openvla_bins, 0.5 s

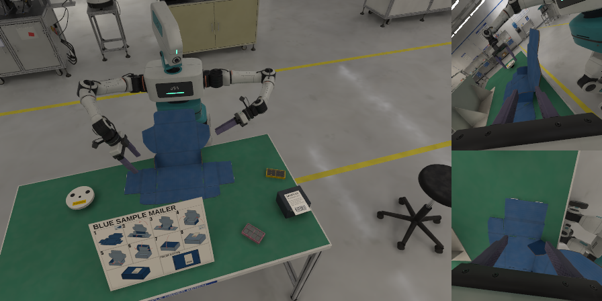R -444 61 1408, 36 62 70, -11 -71 69, 100. L -42 -104 1511, -87 49 9, -7 -28 96, 46. Base. Camera 1182, -1 -69 -72

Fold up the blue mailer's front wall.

128 128 128 128 128 128 199 128 128 128 128 128 128 91 193 128 133
